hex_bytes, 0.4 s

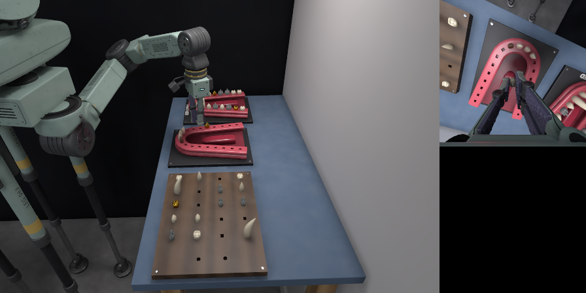R -74 482 807, 0 100 -1, -39 1 92, 11. Camera 584, -1 59 80, 100 1 0

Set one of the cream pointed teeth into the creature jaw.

746A0889B7F97F3A58FFC
